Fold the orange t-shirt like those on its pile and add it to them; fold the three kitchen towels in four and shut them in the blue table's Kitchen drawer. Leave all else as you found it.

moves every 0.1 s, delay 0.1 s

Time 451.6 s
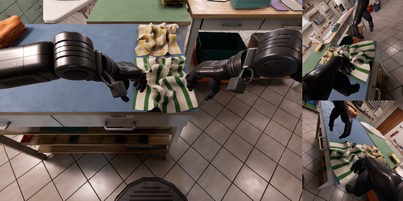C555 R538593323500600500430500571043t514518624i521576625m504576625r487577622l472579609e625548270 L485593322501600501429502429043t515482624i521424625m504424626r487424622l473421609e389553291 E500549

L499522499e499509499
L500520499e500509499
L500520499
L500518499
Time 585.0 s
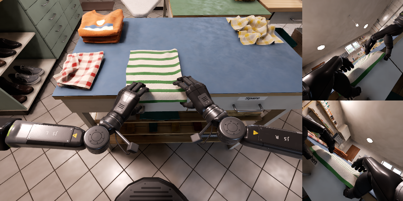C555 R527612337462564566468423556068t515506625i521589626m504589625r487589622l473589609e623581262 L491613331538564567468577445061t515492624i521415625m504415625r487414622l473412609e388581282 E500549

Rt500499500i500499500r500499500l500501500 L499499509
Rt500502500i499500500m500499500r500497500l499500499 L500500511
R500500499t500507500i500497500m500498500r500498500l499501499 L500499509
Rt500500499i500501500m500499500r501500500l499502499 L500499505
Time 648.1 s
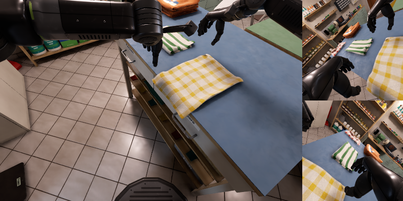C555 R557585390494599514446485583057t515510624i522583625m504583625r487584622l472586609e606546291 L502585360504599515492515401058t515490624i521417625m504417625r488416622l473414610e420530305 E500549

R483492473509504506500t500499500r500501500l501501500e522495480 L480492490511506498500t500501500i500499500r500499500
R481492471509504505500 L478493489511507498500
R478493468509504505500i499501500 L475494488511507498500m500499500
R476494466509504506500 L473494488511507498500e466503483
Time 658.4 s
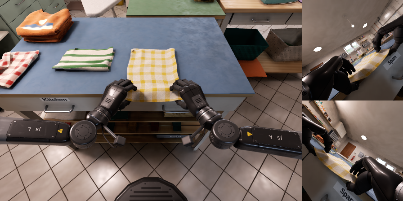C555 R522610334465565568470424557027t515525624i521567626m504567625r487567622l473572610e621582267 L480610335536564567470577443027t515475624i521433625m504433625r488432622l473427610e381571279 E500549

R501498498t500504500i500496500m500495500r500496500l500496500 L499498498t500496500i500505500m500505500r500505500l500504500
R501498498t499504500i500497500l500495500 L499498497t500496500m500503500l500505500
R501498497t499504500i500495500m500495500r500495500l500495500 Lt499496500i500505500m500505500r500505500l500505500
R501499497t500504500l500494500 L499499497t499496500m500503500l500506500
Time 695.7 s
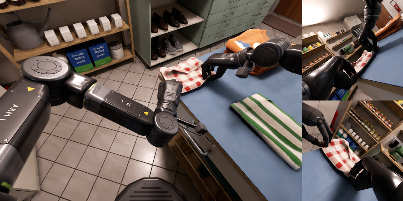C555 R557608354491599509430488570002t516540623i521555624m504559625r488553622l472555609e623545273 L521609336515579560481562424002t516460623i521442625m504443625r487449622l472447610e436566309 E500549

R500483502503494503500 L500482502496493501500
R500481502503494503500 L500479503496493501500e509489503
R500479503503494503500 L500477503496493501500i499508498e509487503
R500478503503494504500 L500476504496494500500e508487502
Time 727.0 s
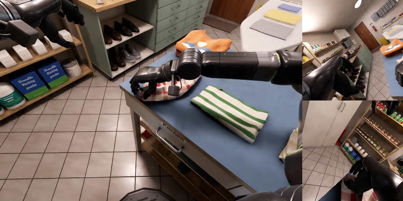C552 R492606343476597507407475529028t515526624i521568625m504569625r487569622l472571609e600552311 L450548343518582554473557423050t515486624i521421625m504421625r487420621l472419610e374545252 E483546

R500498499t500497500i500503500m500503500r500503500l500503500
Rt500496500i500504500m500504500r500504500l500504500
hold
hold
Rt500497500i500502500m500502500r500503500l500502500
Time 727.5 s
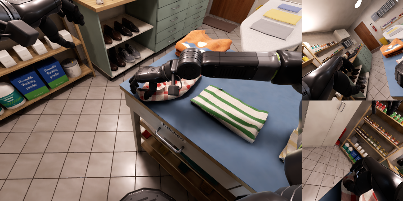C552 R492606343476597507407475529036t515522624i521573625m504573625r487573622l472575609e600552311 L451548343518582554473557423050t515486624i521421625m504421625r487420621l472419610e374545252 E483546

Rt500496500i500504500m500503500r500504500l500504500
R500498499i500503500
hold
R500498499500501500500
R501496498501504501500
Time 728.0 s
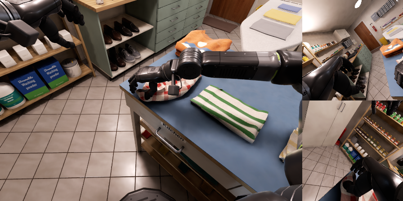C552 R492606343476597507407475529043t515518624i521576625m504576625r487577622l472579609e600552311 L451548343518582554473557423050t515486624i521421625m504421625r487420621l472419610e374545252 E483546

R503492497502507502500t500499500i500501500m500501500
R505486496502509504500
R507481495502510504500
R510476493502510504500
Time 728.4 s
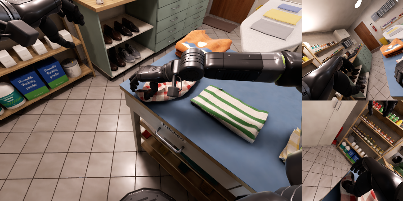C552 R493602342474596511411472537044t515517624i521577625m504577625r487577622l472579609e603552309 L451548343519582554473557423050t515486624i521421625m504421625r487420621l472419610e374545252 E483546

R511472493502510503500t500499500r500501500l500501500
R513469492502510503500
R513466492502510503500
R514464491502510504500
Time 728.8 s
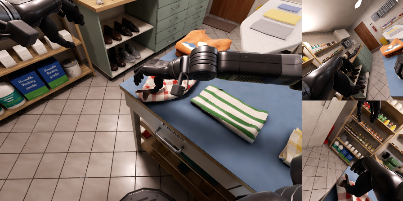C552 R498592340471594517419467548045t515517624i521577625m504577625r487578622l472580609e609551303 L450548343519582554473557423050t515486624i521421625m504421625r487420621l472419610e374545252 E483546

R513465492502509504500
R509476494
R504489497
hold
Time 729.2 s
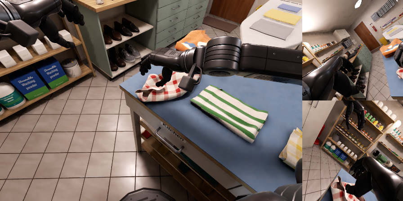C551 R502581338469592522425462555045t515517624i521577625m504577625r487578622l472580609e613549300 L450548343518582554473557423050t515486624i521421625m504421625r487420621l472419610e374545252 E483546

hold
hold
R508503504502500503500
R517508508504500506500
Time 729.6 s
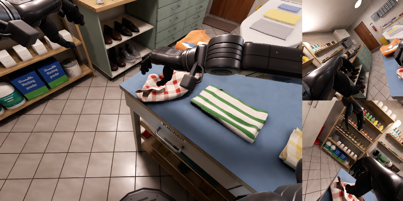C552 R502581338469593522425462554045t515517624i521577625m504577625r487578622l472580609e613549299 L450548343518582554473557423050t515486624i521421625m504421625r487420621l472419610e374545252 E483546

R522512511506500508500
R521513510506500509500
R518513510506499509500
R516514509506499509500
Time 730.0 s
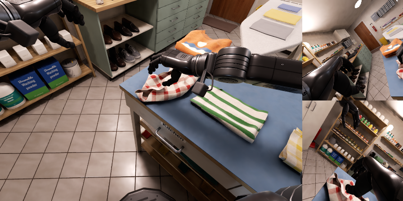C552 R509585342460587529430450551045t515517624i521577625m504577625r487578622l472580609e621554289 L450548343518582554473557423050t515486624i521421625m504421625r487420621l472419610e374545252 E483546

R513514507507500508500
R510514505506500508500t500501500r500499500l500499500
R507513504506500508500i500499500
R504513502506499508500
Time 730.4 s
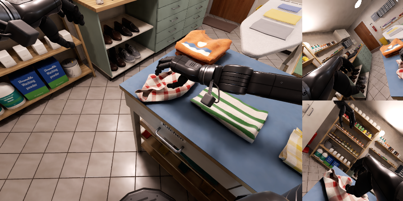C552 R514591346450579535436439546045t515517624i521577625m504577625r487577622l472579609e624558284 L450548343518582554473557423050t515486624i521421625m504421625r487420621l472419610e374545252 E483546

R502516500
R500519499
R498518500
R496515502
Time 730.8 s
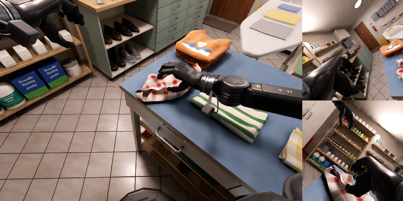C552 R515597346445574538439433543044t515517624i521576625m504577625r487577622l472579609e624564283 L450548343518582554473557423050t515486624i521421625m504421625r487420621l472419610e374545252 E483546

R495510504
R493505504
R491501506
R489499507e492501513
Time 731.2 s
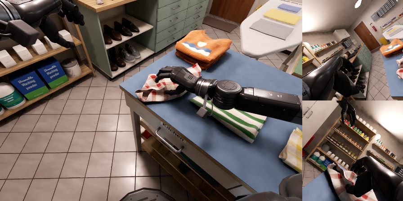C552 R513601348445574538439433543044t515517624i521576625m504577625r487577622l472579609e622567285 L450548343518582554473557423050t515486624i521421625m504421625r487420621l472419610e374545252 E483546

R487499508e490501515
R486499509e489501516
R488499507
hold
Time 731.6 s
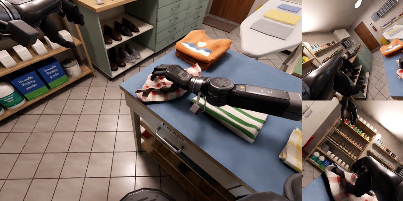C552 R508601352445574538439433543044t515517624i521576625m504577625r487577622l472579609e618568291 L450548343518582554473557423050t515486624i521421625m504421625r487420621l472419610e374545252 E483546

R499499500
hold
hold
hold
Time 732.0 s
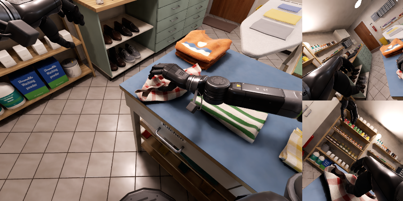C552 R507601352445574538439433543044t515517624i521576625m504577625r487577622l472579609e618568291 L450548343518582554473557423050t515486624i521421625m504421625r487420621l472419610e374545252 E483546

hold
R498499501r500497500l500497500
R497500503t501504500i500497500m500499500r500494500l500494500
R497500504t500502500i500498500m500498500r500498500l500498500
R498500502t500504500i500495500m500495500r500496500l500496500
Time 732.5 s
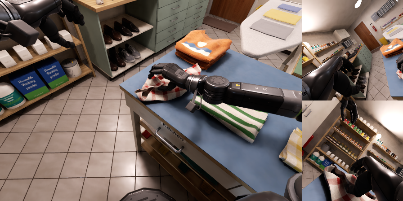C552 R506601353445574538439433543041t515519624i521575625m504576625r487573622l472575609e617568292 L450548343518582554473557423050t515486624i521421625m504421625r487420621l472419610e374545252 E483546

R500499501t500504500i500496500
R501500499i500495500m500495500r500495500l501495500
Rt500503500i500496500m500495500
R501500498t500503500i500495500r500495500l500496500
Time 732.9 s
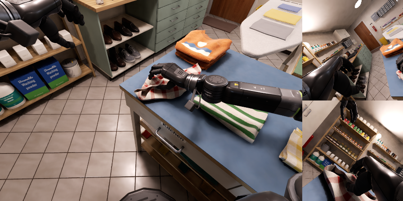C552 R506602354445575538439433543032t515523624i521569625m504571625r487569622l472571609e617569292 L450548343518582554473557423050t515486624i521421625m504421625r487420621l472419610e374545252 E483546

R502499499t500503500i500496500m500495500r500497500l500497500
R502500498t500504500i500495500m500495500r500495500l500495500
R502500498t500504500r500497500
R502500497t500504500i500495500m500495500r500495500l500495500
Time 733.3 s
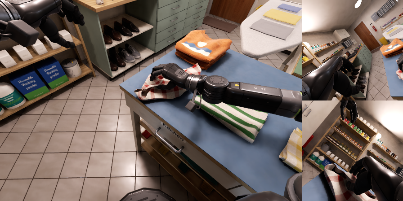C552 R507602354445574538439433543023t515526624i521564625m504565625r487564622l473566609e617569291 L450548343518582554473557423050t515486624i521421625m504421625r487420621l472419610e374545252 E483546

R502499498t500504500m500496500
R502499497t500504500i500495500m500495500r500495500l500495500
R502499497t500504500m500496500
R502499497t500504500i500495500m500495500r500495500l500495500
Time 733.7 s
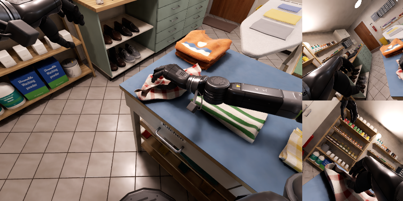C552 R508602353445574538439433543013t515531624i521559626m504559625r487559622l472561609e618569290 L450548343518582554473557423050t515486624i521421625m504421625r487420621l472419610e374545252 E483546

R502499498t499504500i500494500m500495500r500494500l500495500
R501499498t499504500i500494500m500495500r500494500l500495500
Rt500504500i500494499m500495500r500494500l500494500
Rt500505500i500494499m500495500r500494500l500494500
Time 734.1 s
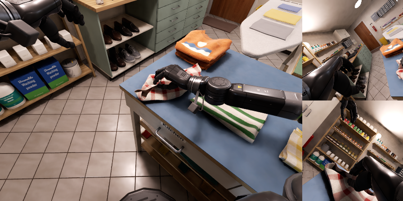C552 R509603353445574538439433543002t515536624i521552626m504553625r487552622l472555609e618569290 L450548343518582554473557423050t515486624i521421625m504421625r487420621l472419610e374545252 E483546

Rt500505500i500495499m500495500l500495500
R500498499t500506500m500495500
R500494499t500505499i499497499m500498499
R500488499t501512497i499494498m500496498
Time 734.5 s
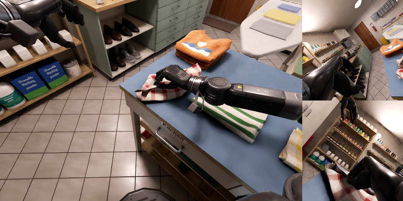C552 R509602353445574538439433543000t515536626i522550626m504550627r487547622l472549610e618568290 L450548343518582554473557423050t515486624i521421625m504421625r487420621l472419610e374545252 E483546

R499479499t502517495i499491497m500494497
R499474500t502519494i499490496m500493497
R499480500
R499490499
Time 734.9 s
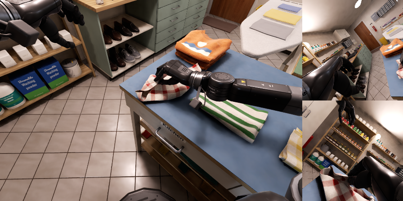C552 R508595353445574539439433543000t516538625i522551626m503549626r487547622l472549609e619563291 L450548343518582554473557423050t515486624i521421625m504421625r487420621l472419610e374545252 E483546

hold
hold
hold
R501483502501501501500
R503467506
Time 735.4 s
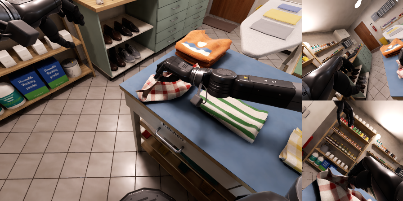C552 R508594353445574538439433543000t516538625i522551626m503549626r487547622l472549609e619562291 L450548343518582554473557423050t515486624i521421625m504421625r487420621l472419610e374545252 E483546

R505456508501502501500
R505456508500502501500
R504457507500502501500
R504457508501502500500
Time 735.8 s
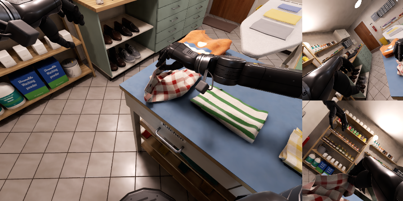C552 R510578356445573540441432544000t516538625i522551626m503549626r487547622l472549609e620552291 L450548343518582554473557423050t515486624i521421625m504421625r487420621l472419610e374545252 E483546

R504457507501502500500e500475498 Le500500500
R504457505501503501500e500476497 Le500500500
R504456504
R504456503501502501500
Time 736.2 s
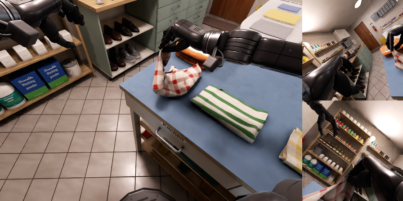C552 R512562359446572543443431545000t516538625i522551626m503549626r487547622l472549609e620543290 L450548343518582554473557423050t515486624i521421625m504421625r487420621l472419610e374546252 E483546

R504456503502502501500
R504458502502503502500
R504457502502503502500
R504457501502503502500
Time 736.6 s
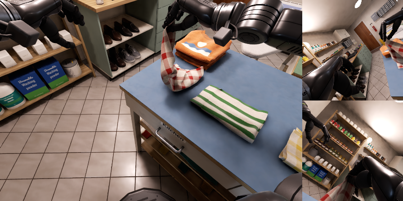C552 R514546361446571546446429546000t516538625i522551626m503549626r487547622l472549609e619537288 L450548343518582554473557423050t515486624i521421625m504421625r487420621l472419610e374546252 E483546

R504457501502503502500
R504456501502503502500
R504456501503503502500e496485499
R503457501503503502500e496485499
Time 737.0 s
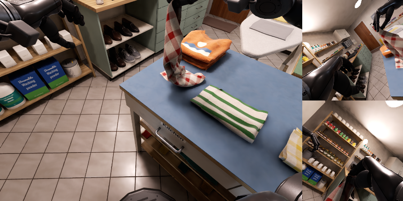C552 R515529362446568549450427546000t516538625i522551626m503549626r487547622l472549609e618532288 L450548343518582554473557423050t515486624i521421625m504421625r487420621l472419610e374546252 E483546

R503457501502503502500e495485500
R503458501502503502500e494486501
R503456500502503502500e494484500
R503457500502503502500e493483500
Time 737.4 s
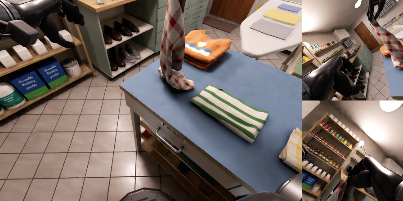C552 R517513363446565553453424546000t516538625i522551626m503549626r487547622l472549609e616526288 L450548343518582554473557423050t515486624i521421625m504421625r487420621l472419610e374545252 E483546

R503456500502503503500
R503457500503503502500
R502457500503503502500
R502457500503503502500
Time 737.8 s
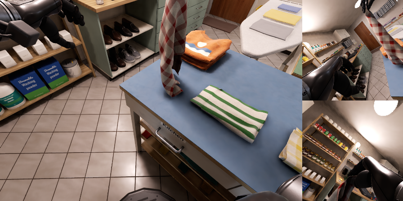C551 R518497364447562557457422545000t516538625i522551626m503549626r487547622l472549609e613520289 L450548343518582554473557423050t515486624i521421625m504421625r487420621l472419610e374546252 E483546

R502457499502503503500
R502460499502503502500
R501472498
hold
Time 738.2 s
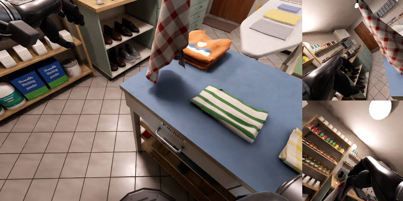C551 R519481365447559561461419545000t516538625i522551626m503549626r487547622l472549609e609515290 L450548343518582554473557423050t515486624i521421625m504421625r487420621l472419610e374546252 E483546

hold
hold
hold
hold
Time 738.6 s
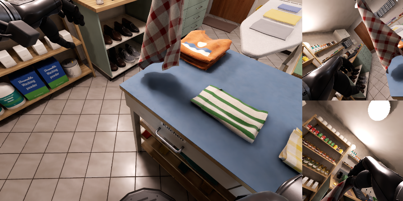C552 R519480365447559561462419545000t516538625i522551626m503549626r487547622l472549609e609515290 L450548343518582554473557423050t515486624i521421625m504421625r487420621l472419610e374546252 E483546

hold
hold
E499490
E496466
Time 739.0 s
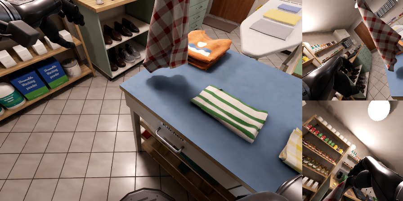C551 R519480365447559561462419545000t516538625i522551626m503549626r487547622l472549609e609515290 L450548343518582554473557423050t515486624i521421625m504421625r487420621l472419610e374546252 E483546

E492435
E490412
E490409
E492429
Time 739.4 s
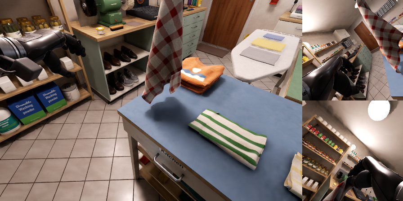C537 R515485363445559560460419543000t516538625i522551626m503549626r487547622l472549609e607520290 L447553339517582555475557422050t515486624i521421625m504421625r487420621l472419610e374551246 E481531

hold
hold
hold
hold
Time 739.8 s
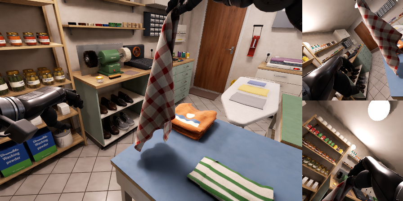C526 R512490362444559558459419543000t516538625i522551626m503549626r487547622l472549609e606524292 L445558337516582555477557421050t515486624i521421625m504421625r487420621l472419610e373555242 E480520

hold
hold
hold
hold
